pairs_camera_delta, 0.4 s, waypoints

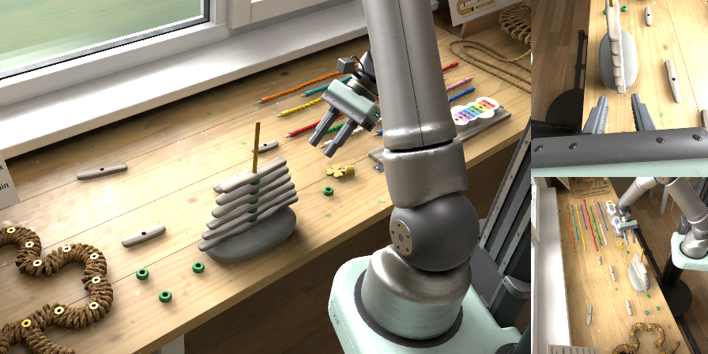R 112 -62 1175, -58 81 12, -63 -54 56, 32. Base. Camera 1617, 7 -76 -65

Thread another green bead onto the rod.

position x=+43 y=+48 z=+94 rotation rx=-0.1 ry=+1.1 rz=+0.5 | base forward=+0 left=+0 turn_left=+0.0
